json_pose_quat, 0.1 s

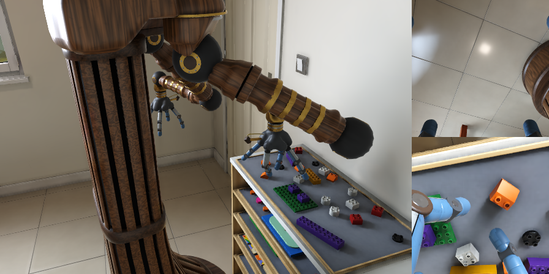R 471 -53 62, 0 -1 -100, 88 47 -1, 42, tips 0 -31 178, 140 0 163, 0 31 179, -137 0 165. L 251 731 14, -1 0 -100, 86 -50 0, 195, tips 0 110 179, 110 0 179, 0 -110 179, -110 0 179. Base. Camera -238 -1031 767, 36 83 -42, 91 -41 -4
{"right": {"position": [0.471, -0.053, 0.062], "rotation": [0.001, 0.514, 0.858, -0.006], "gripper": 0.042, "thumb": [0.000, -0.031, 0.178], "index": [0.140, 0.000, 0.163], "middle": [0.000, 0.031, 0.179], "ring": [-0.137, 0.000, 0.165]}, "left": {"position": [0.251, 0.731, 0.014], "rotation": [0.000, 0.867, 0.498, -0.003], "gripper": 0.195, "thumb": [0.000, 0.110, 0.179], "index": [0.110, 0.000, 0.179], "middle": [0.000, -0.110, 0.179], "ring": [-0.110, 0.000, 0.179]}, "base": [0.000, 0.000, 0.000]}

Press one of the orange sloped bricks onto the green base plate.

{"right": {"position": [0.464, -0.020, 0.057], "rotation": [-0.002, 0.441, 0.897, -0.001], "gripper": 0.044, "thumb": [0.000, -0.031, 0.179], "index": [0.145, 0.000, 0.158], "middle": [0.000, 0.032, 0.179], "ring": [-0.145, 0.000, 0.158]}}
